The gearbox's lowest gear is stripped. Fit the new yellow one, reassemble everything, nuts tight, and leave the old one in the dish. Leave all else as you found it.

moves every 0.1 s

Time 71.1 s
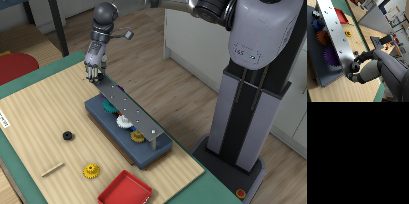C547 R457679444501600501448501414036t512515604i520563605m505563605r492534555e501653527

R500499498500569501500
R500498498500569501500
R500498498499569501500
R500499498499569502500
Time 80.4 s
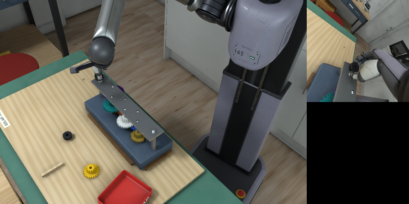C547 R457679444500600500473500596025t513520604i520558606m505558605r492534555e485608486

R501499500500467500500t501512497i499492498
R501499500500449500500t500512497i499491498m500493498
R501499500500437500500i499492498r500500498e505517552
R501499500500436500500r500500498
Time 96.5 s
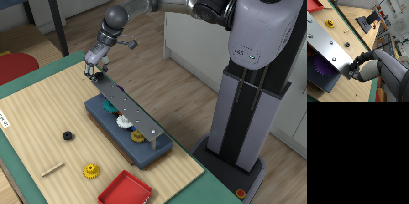C547 R457679444501600501428501431022t512522604i520556605m505557605r492536547e501657526

R500499500499438501500
R500498500499448501500
R500496499499467500500
R501495499
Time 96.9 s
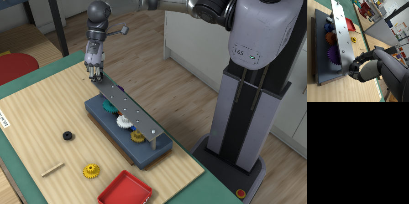C547 R457678444500600500482500402022t513522604i521556605m504557605r492536547e499654525

hold
Rt502521493i498490497m500489496r499501499
Rt502519494m500490496
hold
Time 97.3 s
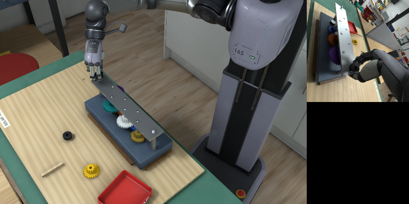C547 R457677444500600500486500401022t512522604i520556605m505557605r491536547e499653525

hold
R500489499500504501500
R497480499500510501500
R482483497500519500500
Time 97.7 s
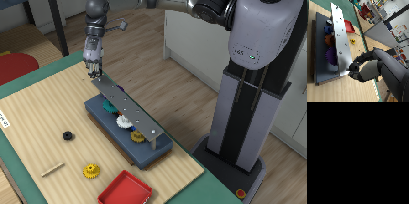C547 R456674444500600500479500402022t513521604i520556605m505557605r491537546e498653525

R465496495500528500500
R455517494500536500500
R454534494500539500500t503521493r500500501
R459547495500541501500t503524492i498488496m500488495
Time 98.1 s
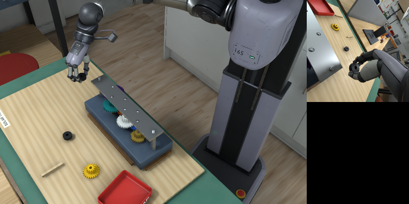C547 R441680442501600500441501420022t513521604i520556605m505557605r491537547e495646523

R463552495500541501500t503526491i498487496m500487495
R465555495500541501500t503527489i498486495
R466554496500540501500
R470549496500536502500
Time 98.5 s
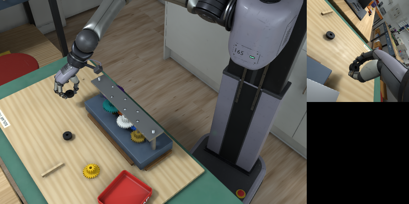C547 R430697441501600501412501452022t513522604i520556605m505557605r491537547e488632513

R476541496500530502500
R486532497499521501500
R494523498499513501500
R499512499
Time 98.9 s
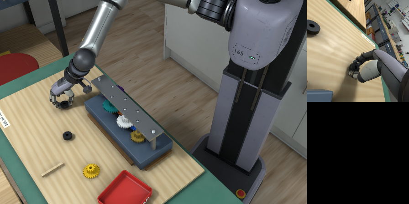C547 R423709440500600500402500480022t513522604i520556605m505557605r491537547e482625498

R501505500t501519494i499489497m500490496
Ri499490497
hold
R501500500
Rt501516496i499492498m500492497
Rt500505499i500497499m500497499
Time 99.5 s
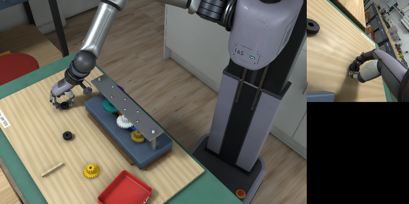C547 R423711440500600500402500482023t513521604i520556605m505557605r491537547e482626497

R501499500t500499500i500501500m500501500
Rt500498500i500502500m500502500
Rt500497500i500503500m500503500
Rt500496500i500504500m500504500
R502497500t500489500i500511500m500511500r500499503
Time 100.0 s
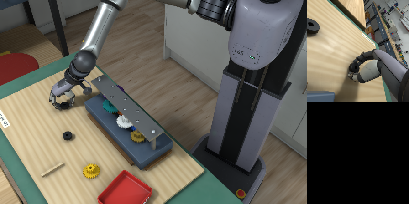C547 R423711440500600500402500482029t513518604i520559605m505560605r491537547e482626497

R504487499500499500500t500483500i500518500m500518500r501498505
R508475497500497500500t500485500i500516500m500516500r501498506
R515462493500494500500r500498505
R522453491500492500500e510502530
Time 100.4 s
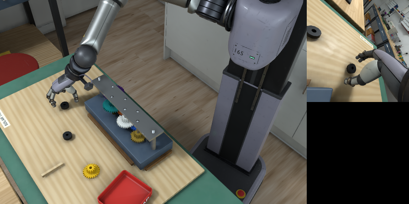C547 R424705439500600500402500480063t513502604i520577606m505577606r492534553e483624501

R528448489500490500500r500500502
R530446488501489500500
R531445487501489500500
R533449486501489500500
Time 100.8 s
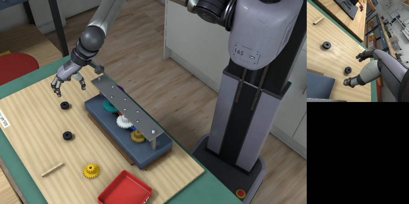C547 R433688435500600500405499468067t513500604i520579605m505579606r492534555e487627511

R541462483500489499500
R550478479500489499500
R556491477500489500500
R558498475500489500500
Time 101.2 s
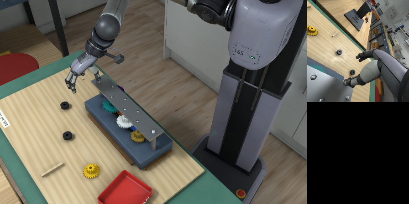C547 R448675429500600500410500456067t513500604i520579605m505579606r492534555e488627513

R558501475500490500500
R558503475500490499500
R555505477500490499500
R550507479500490499500
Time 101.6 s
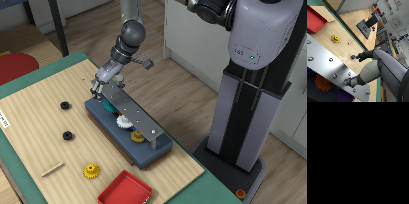C547 R471676420500600500417500443067t513500604i520579605m505579606r492534555e487620508

R534514486500492500500
R518520493500494500500
R506517498
R502510500
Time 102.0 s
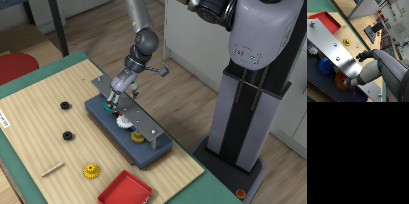C547 R479682416499600500422500437067t513500604i520579605m505579606r492534555e486617503

hold
hold
R501499499
Rt500505500i500496500m500496500
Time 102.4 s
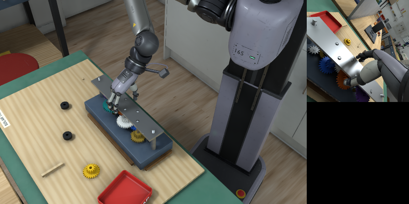C547 R479683416500600500422500437067t513500604i520579605m505579606r492534555e486617503

Rt500506500
R501500499i500496500m500495500
Rt500505500i500496500m500495500
Rt500505500i500495500m500495500
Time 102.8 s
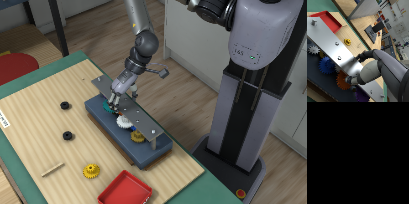C547 R479683416500600500422500437054t513506604i520573605m505573606r492534555e486617503

Rt500505500i500495500m500495500
Rt500500501i500495500m500495500
Rt500510500i499496500m500496499r500500499
R501500500t501522497i499491499m500491498r500500497
Rt502532493i499487499m500488497
Rm500487497
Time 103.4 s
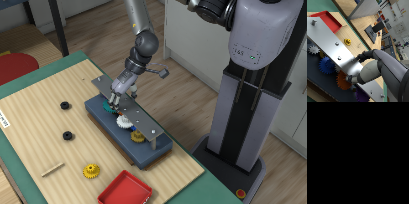C547 R479683416500600500422500437049t513509605i520570605m505570605r492534553e486617503

Rt502530493i499485498m500485497r500500498
R500499499r500500498
R500497499r500500498
R501494499
R501486499r500500498e501503505
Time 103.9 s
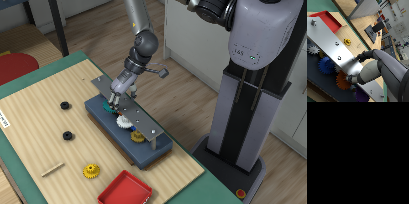C547 R479682416500600500422500437048t513510605i520570605m506570605r492534550e486617503

R502479500e502501507
R501474500500501500500e503498506
R497473500500503500500r500501498
R480481502500506500500
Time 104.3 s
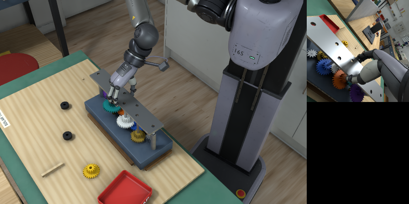C547 R479675416500600500422500438048t513510605i520570605m506570606r492534548e487616505

R463491504500508500500
R447502507500510500500
R441511508500512500500r500501499
R442523507500512500500
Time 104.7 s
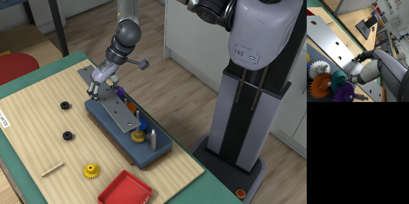C547 R463675418501600500415500447048t513510605i520570605m506570606r492535547e487618506

R447533506500512501500
R450541506500512501500
R451543506500512501500
R451543506500512501500
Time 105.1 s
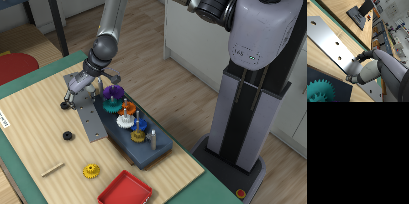C547 R444688420501600500408501460048t513510605i520570605m506570606r492536546e484618499

R453542506500511501500
R461538505500510501500
R472533503499509501500
R484526501e495514482
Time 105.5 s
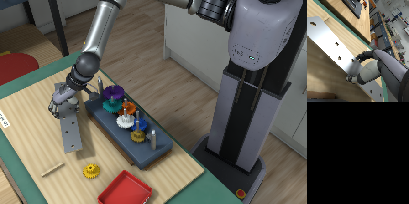C547 R429702422500600500404501472048t513510605i520570605m506570606r492536546e482620487

R494519500499503501500
R500511500
R502504500500501500500
hold
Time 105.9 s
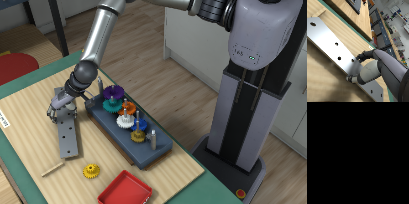C547 R427708422500600500403500475048t512510605i520570605m506570605r492536546e481623485

hold
Rt504530493m499485496
Rt503523496i499489499m499488498
Rt501508500i500496500m500496500
R501499500t500499500i500501500m500501500
Rt500498500i500502500m500502500
Rt500497500i500503500m500503500
Rt500497500i500504500m500504500
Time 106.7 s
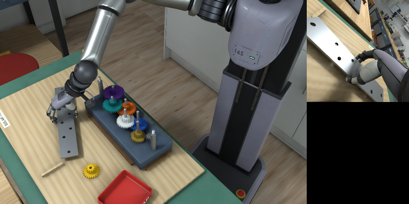C547 R427708422500600500403500475054t512506605i520573605m505573606r492536546e481623484

R501497500t500492500i500507500m500507500r500499504
R502486500500499500500t500494500i500503500m500503500r500499505
R505474502500498500500t500497500r500500505
R517464506500496500500r500499505
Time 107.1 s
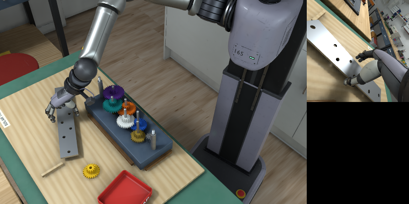C547 R427704423500600500403500475065t512500605i521577605m505578606r492535551e481622486

R532459510500494500500i499500500r500499504
R543457513500493500500
R547457514500492500500
R548457514500492500500r500500501e514524551
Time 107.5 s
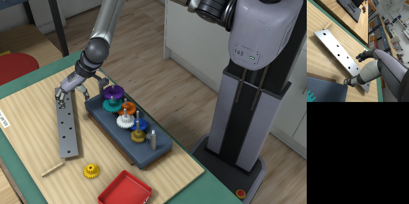C547 R440689427500600499406500467064t512501605i520577605m505577606r492534555e485620503

R549458514501492500500e514536545
R551463514501492500500
R552472515501492500500
R549493515501493500500
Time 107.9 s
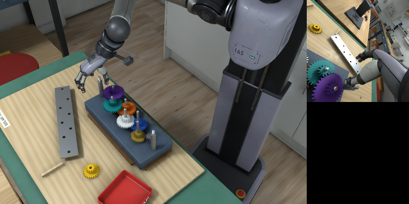C547 R457677432499600500409499458064t512501605i520577605m505577606r492534555e490635517

R543514513501494499500e516543520
R529528509500495499500e514529513
R515530505500496499500e511519510
R505521501
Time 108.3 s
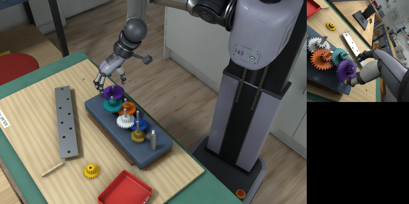C547 R468683435500600500412500452064t512501605i520577605m505577606r492534556e495647522

hold
R501503499
hold
hold
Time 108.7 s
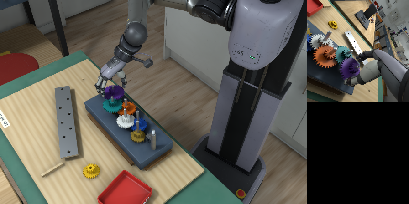C547 R468686436500600500413500451064t512501605i520577605m505577606r492534556e495647523

R501500500500505500500t500503500i500495500m500496500
R501501500500510501500
R501501499500510501500m500495500
Rt500503500i500496500m500495500
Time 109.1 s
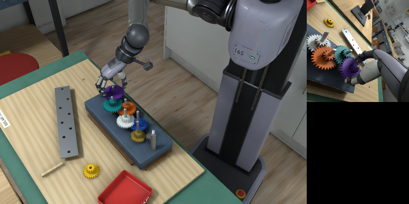C547 R468686436500600500409499460057t513503605i520573605m505573606r492534556e494645522

Ri500495500m500495500
Rt500503500m500495500
Rt500503500i500495500m500494500
Rt500503500i500495500m500494500
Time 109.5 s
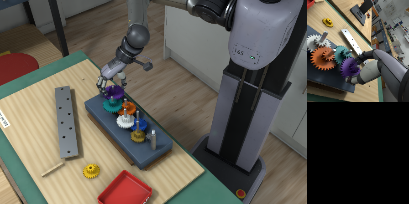C547 R468686436500600500408499460047t513507605i519567605m505566606r492534556e493644521

Rt500503500i500495500m500494500
Rt500503500i500495500m500494500
Rt500503500i500495500m500494500
Rt500504500i500495500m500494500
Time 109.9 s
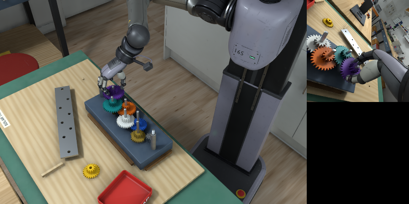C547 R468686436500600500408499460037t513510605i519560605m505558606r492534556e493644521

Rt500504500i500495500m500494500
Rt500505500i500495500m500494500
Rt500506500i500495500m500499499
Rt500506500i500499500
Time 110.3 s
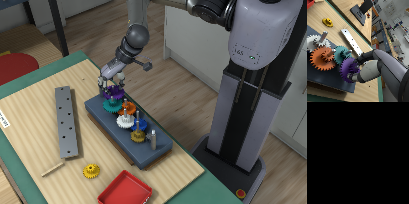C547 R468686436499600500408499460027t513516605i520556606m505556606r492534556e493644521

Rt500506500
Rt500507500
Rt500507500
R501499500t500507500
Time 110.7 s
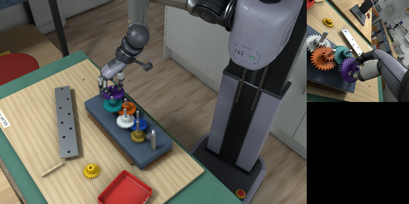C547 R468686436500600500408499460022t513522605i520557606m505557606r492534556e493644521

R501497500t501508498i500494499m500495499r500500499
R501493499t501515495i499490497m500491497r500500497
R501482499t502521492i498487496m500488495
R500470499t501514496i498491498m500492497
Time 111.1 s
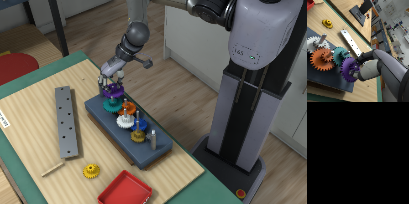C547 R468684436500600500408499460018t513524604i520555605m505555605r492534553e493644521

R500458500501501500500t501513496i499492498r500500498
R497452502501502500500r500500498
R483461514500504500500m500493497r500500498
R466475527500505500500
